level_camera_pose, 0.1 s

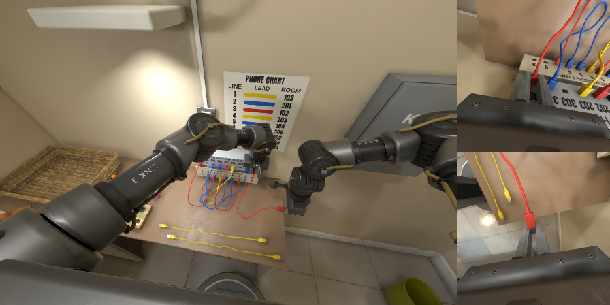R 232 586 261, 0 100 0, 17 0 99, 10. L 128 620 476, 4 98 21, -98 0 18, 14. Base. Camera 1573, 0 71 70, 100 0 0
R558647315500600500517500599010 L532655369504598521402500518014 B500500500

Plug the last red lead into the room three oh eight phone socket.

R558647315500600500517500599000 L532655368504597522402501518000
